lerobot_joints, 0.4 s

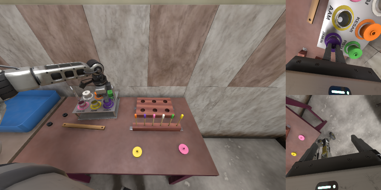R joints 105 102 -94 129 -85 101 -132, 269 -401 1052, 0 0 -100, -34 -94 0, 110. L joints 78 63 -89 94 -96 81 -30, 450 349 928, 0 0 -100, 88 48 0, 14. Torso joints 463. Base. Camera 118 23 1342, 70 21 -68, 28 -96 0
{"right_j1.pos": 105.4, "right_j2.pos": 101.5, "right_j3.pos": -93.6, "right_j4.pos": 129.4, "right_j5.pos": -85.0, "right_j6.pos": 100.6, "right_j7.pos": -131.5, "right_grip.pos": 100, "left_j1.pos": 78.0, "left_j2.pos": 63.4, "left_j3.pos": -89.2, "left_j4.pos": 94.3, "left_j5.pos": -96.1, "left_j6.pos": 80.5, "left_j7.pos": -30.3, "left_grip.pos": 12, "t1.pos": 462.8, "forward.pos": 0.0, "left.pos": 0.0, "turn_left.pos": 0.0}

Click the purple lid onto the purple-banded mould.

{"right_j1.pos": 105.5, "right_j2.pos": 101.5, "right_j3.pos": -93.6, "right_j4.pos": 129.4, "right_j5.pos": -84.9, "right_j6.pos": 100.8, "right_j7.pos": -131.5, "right_grip.pos": 100, "left_j1.pos": 78.5, "left_j2.pos": 63.7, "left_j3.pos": -88.7, "left_j4.pos": 94.6, "left_j5.pos": -95.6, "left_j6.pos": 81.5, "left_j7.pos": -30.4, "left_grip.pos": 6, "t1.pos": 463.0, "forward.pos": 0.0, "left.pos": 0.0, "turn_left.pos": 0.0}
